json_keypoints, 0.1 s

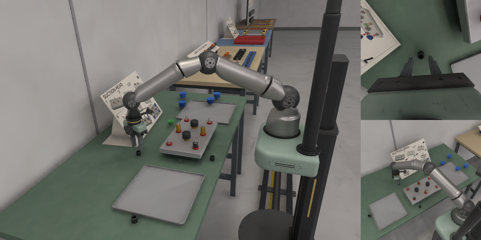R 654 278 52, 0 0 -100, -93 37 0, 40. Base. Camera 60 1218 700, 33 -84 -44, -94 -35 -5
{"arm": {"points": [653.1, 277.8, 171.7, 681.2, 266.6, 51.8, 625.9, 288.6, 51.5]}, "base": [0.0, 0.0, 0.000]}

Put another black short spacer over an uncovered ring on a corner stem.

{"arm": {"points": [653.0, 277.9, 154.7, 681.2, 266.7, 34.8, 625.9, 288.6, 34.5]}, "base": [0.0, 0.2, 0.000]}
